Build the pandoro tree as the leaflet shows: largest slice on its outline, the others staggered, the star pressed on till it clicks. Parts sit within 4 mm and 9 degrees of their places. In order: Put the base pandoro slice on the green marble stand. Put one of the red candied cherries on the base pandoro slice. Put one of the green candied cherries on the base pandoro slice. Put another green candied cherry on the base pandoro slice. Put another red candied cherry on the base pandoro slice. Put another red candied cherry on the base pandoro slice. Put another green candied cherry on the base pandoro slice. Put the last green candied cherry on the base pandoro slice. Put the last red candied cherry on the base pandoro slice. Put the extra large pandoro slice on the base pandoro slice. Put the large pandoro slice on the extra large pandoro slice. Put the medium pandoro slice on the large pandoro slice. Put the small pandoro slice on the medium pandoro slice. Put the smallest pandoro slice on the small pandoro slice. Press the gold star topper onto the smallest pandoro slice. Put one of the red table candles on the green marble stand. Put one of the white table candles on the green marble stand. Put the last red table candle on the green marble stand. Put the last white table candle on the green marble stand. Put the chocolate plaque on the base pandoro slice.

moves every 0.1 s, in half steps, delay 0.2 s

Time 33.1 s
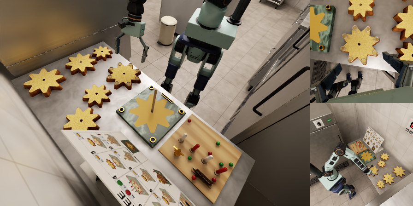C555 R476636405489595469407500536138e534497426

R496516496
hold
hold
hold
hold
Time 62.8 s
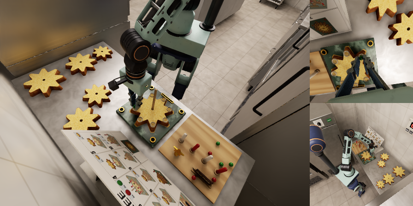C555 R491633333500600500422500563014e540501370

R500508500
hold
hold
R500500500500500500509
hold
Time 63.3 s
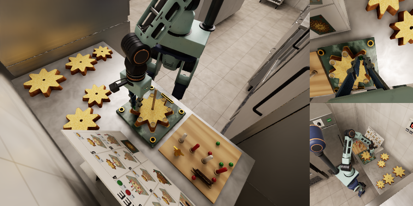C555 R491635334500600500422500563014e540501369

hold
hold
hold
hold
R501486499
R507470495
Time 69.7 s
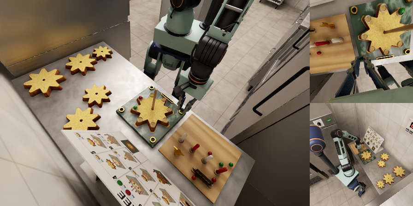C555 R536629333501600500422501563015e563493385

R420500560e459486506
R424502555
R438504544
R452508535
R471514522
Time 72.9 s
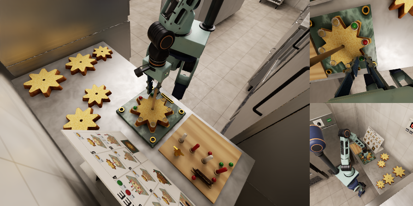C555 R509635353500600500422500563023e546491381

R512450490500500500503
R525446476500500500505e534482537
R544458459
R560476441
R563490425
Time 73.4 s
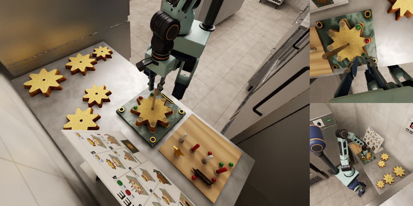C555 R512624349500600500422500563028e553487390

R559500415
R553502407
R546502403e534542458
R540502401e531546455
R537502401
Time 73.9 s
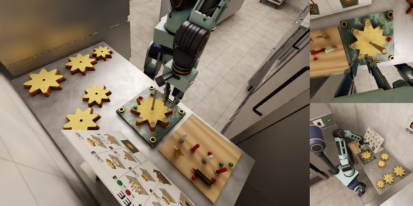C555 R528622327500600501422499563028e563495382

R533502400
R531500398
R530500400
R528502398
R528502396497500500500
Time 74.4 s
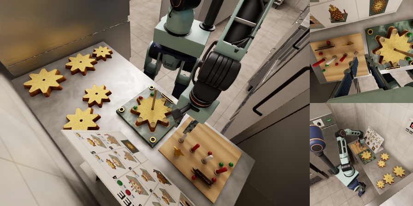C555 R538623300500600501422499563028e567510368

R527506397
R527512400
R522522411
R518532430
R512538454
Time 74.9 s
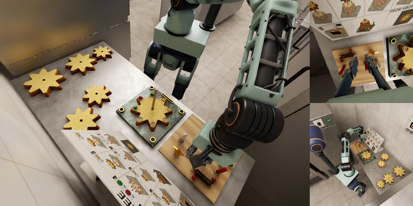C555 R545624275499600501422499563028e563527356

R507534474
R502526489
R500514494
hold
hold
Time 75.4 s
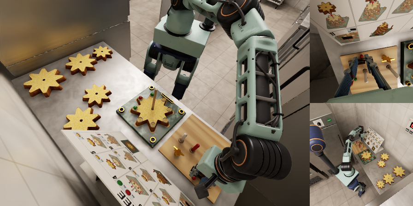C555 R549633264500600501422500563028e557543348

hold
hold
R504512504
R507522507e517508502
R507520504e513510501
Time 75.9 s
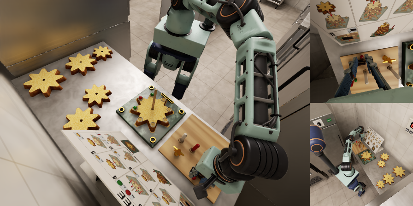C555 R548634264500600500422500563028e557543349

R503516500
R497526500
R497540500
R500538500
R501524499
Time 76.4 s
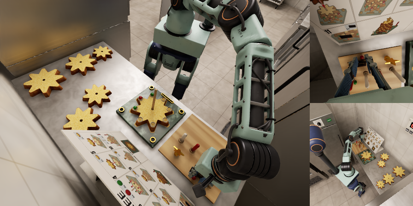C555 R549641264500600500422500563028e559547348

R501508499
hold
R500500500500500500487
hold
hold
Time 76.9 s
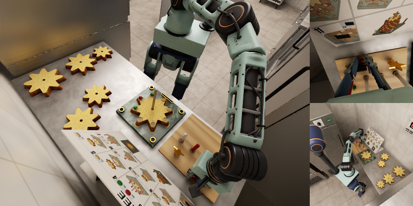C555 R549645264500600500422500563028e558549348

hold
hold
hold
R500484500
R497464503
R489446509500496500500
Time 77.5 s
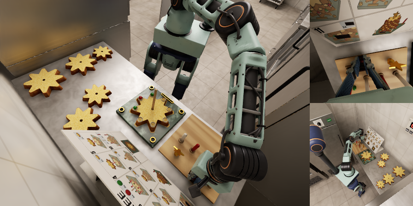C555 R549645264500600500422500563015e558548348

R474440517500492500500
R452446529500486500500
R432462541500480500500
R421482547500476500500e487446518
R413494553501472501500e482454516
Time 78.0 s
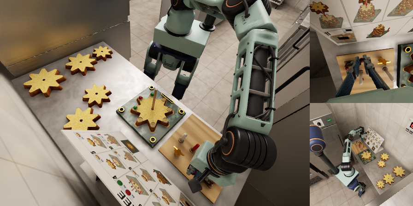C555 R542631269500600499417501556015e558532352

R418502560501472501500e478454515
R423504565501472501500e475452518
R425504575501470501500e473452521
R431504578501470501500e473452524
R437504580501472501500e470454524
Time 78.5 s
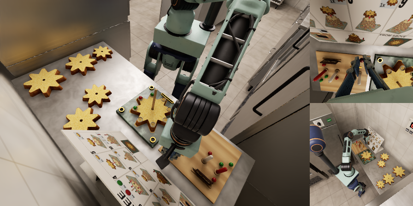C555 R519630285500600499406500533015e551519357

R441504582501472501500e470456524
R444504579501474501500e470462524
R448504577501478501500e470466524
R459504565503488500500e474474519
R468502552501494499500e481480515
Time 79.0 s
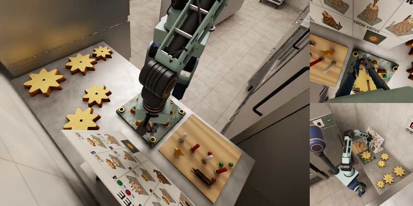C555 R503631307500600499400500507015e543507364

R477502536e488486510
R485502525501500501500
R493502513
hold
hold
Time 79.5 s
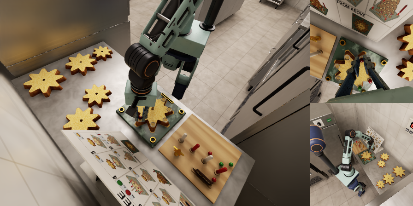C555 R496632318500600500400500503015e539503367

hold
hold
R503506497
R504514496
R501516496
R499514499
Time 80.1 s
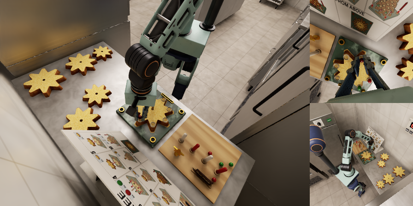C555 R496633318500600500400500503015e539504366

hold
R501502501
hold
hold
R500500500500500500508
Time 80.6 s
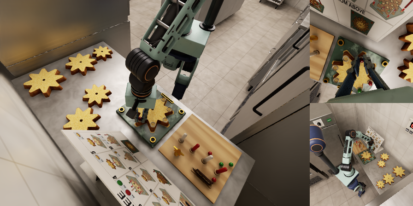C555 R496635318500600500400500503015e539505365

hold
hold
hold
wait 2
R503486500
R508472500
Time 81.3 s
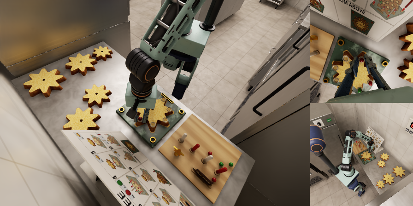C555 R496635318500600500400500503023e539505365

R530472497500500500503
R554482498500502500505
R582494494500508500500
R602502496500512500500
R612506494500514500500e567500516
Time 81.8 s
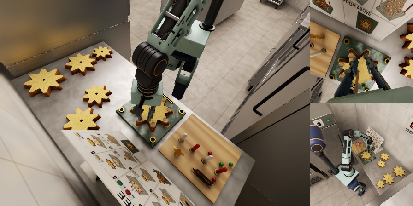C555 R503630317500600500400500503028e543501369

R614506494501516499500e570504516
R609508491501518499500
R609508488500518500500
R611506483500518500500
R611506474500518500500
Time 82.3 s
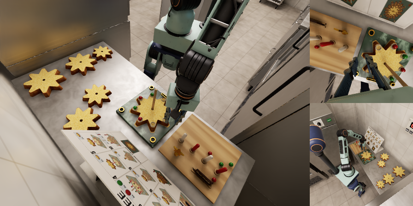C555 R535632316500600500402500519028e564502374

R603508462500518497500e557534498
R593508447500516497500
R572506431500514500500
R555504420500512500500
R535506426499508499500
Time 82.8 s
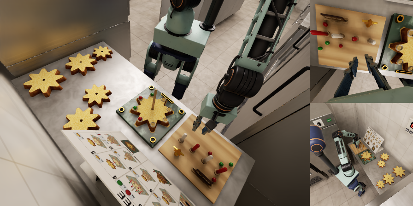C555 R562633305500600500406499535028e578512372

R524510438497504497500
R517514458499502499500
R508518480
R502512491499500499500
hold
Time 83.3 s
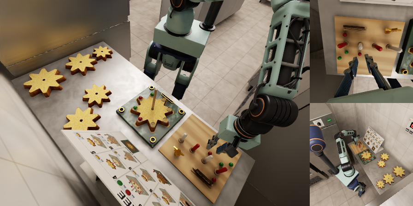C555 R571636289499600501409499540028e579524365

hold
hold
hold
R500512500
R500524497
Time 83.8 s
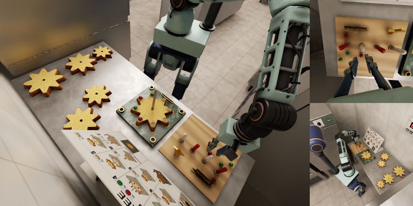C555 R571637289500600500409500540028e579524364

R500530497
R500528500
R500522500
R500516500
R500508500
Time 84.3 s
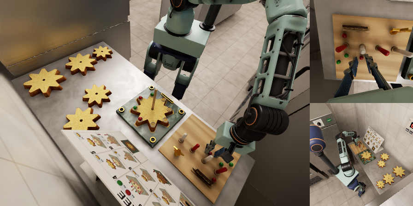C555 R571644289500600500409500540028e578528362

hold
hold
R500500500500500500486
hold
hold
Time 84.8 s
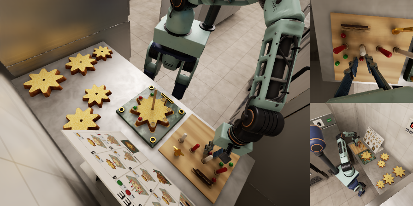C555 R571645288500600500409500540027e578528362

hold
hold
hold
R500484500e506494508
R497466503
R488450516
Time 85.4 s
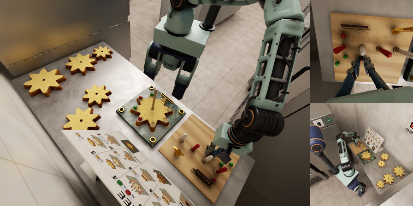C555 R571644288500600500409500540015e579528363

R476442529
R461450548
R449462564500500500500
R439474575
R437484578e482446538
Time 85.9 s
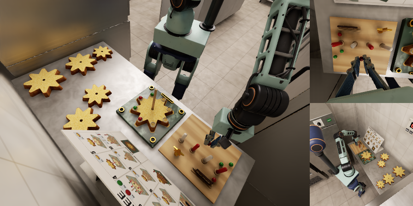C555 R563631299500600499409500540015e576512371

R437494578e481456532
R438498579
R438500579
R437500578
R435500579
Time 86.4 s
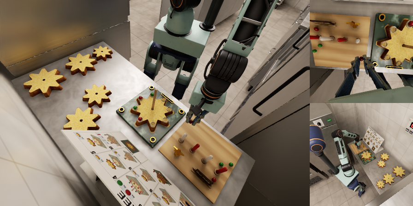C555 R547629318500600499409501540015e571501379

R438500576
R441502573e468474520
R445502569e471478517
R454504558e472484512
R465508544e479492505
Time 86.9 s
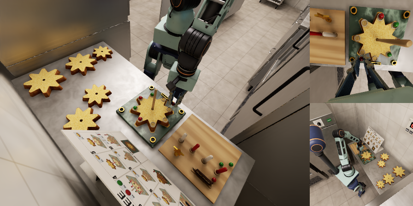C555 R529629341500600499408501540015e558490387

R477514528
R488516513
hold
hold
hold
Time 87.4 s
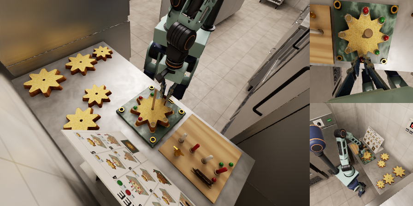C555 R523632348500600500409500540015e554489386

hold
R500502500
hold
hold
hold
R499508501
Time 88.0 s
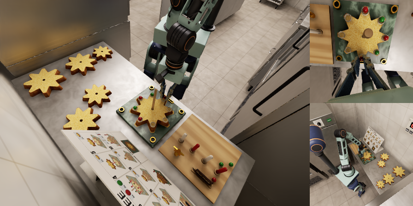C555 R523632348500600500409500540015e554489386

R497516503
R497516503
R499512501
R500508500
hold
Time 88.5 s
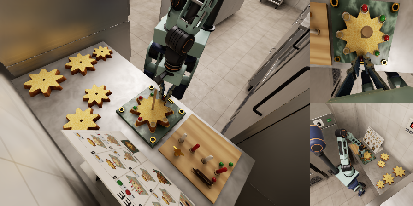C555 R522635348500600500409500540015e554490384

hold
hold
R500500500500500500508
hold
hold
hold
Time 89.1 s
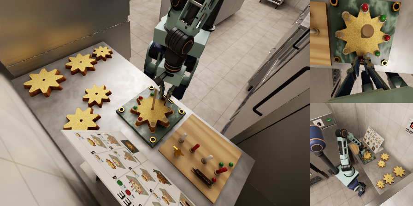C555 R523635348500600500408500540021e553491383

hold
hold
R501486499
R507474495
R521472486
R537480472
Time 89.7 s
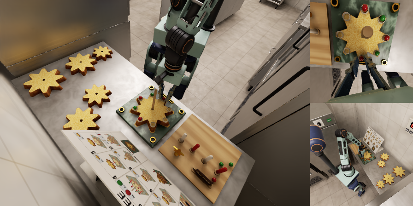C555 R523633348500600500408500540023e554489386

R556492454
R573500442
R580504437e553528486
R580506437e553532484
R578506433e547534481
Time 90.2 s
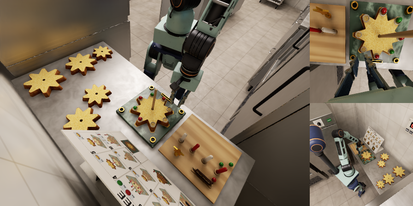C555 R539630335500600500409499540023e565493385

R576506426e542538478
R572506422e536542476
R568504421e531544472
R562504418e527548468
R559504413e523554464
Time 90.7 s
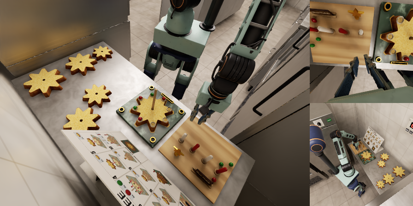C555 R557632317499600501409499540023e575502380

R553506410
R550506407
R543506412
R540504418
R533506432
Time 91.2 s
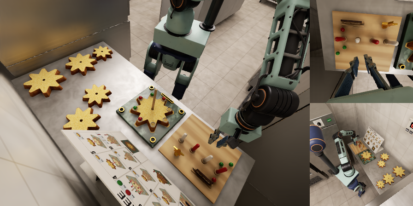C555 R573633293499600501409499540023e581518370

R525510447
R516516465
R508516480
R501510493
hold
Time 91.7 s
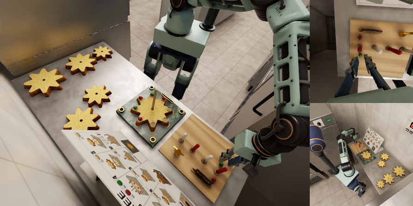C555 R580637278500600501409499540023e579534360

R500500500
hold
hold
hold
R500512500
R503526500
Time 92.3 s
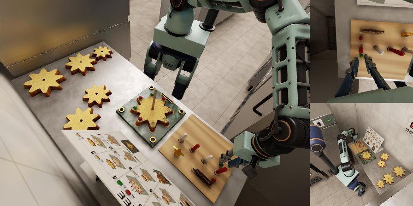C555 R580637278500600500409500540023e578534360

R503530500
R501528501
R500522500
R500514500
R500508500
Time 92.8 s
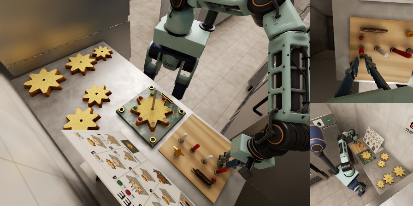C555 R581644278500600500409500540023e579538358

hold
R500500500
R500500500500500500492
hold
R500500500
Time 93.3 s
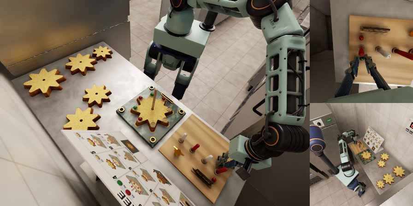C555 R581645278500600500409500540023e579538358

hold
hold
hold
R499480501
R496460504e506478511
R488442516
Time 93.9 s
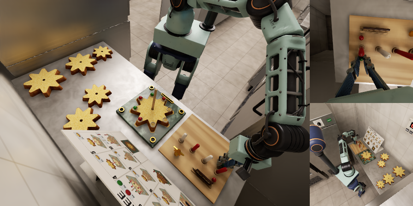C555 R581644278500600500409500540015e579537358

R477440533
R461448554
R446464573
R438484585
R430496585
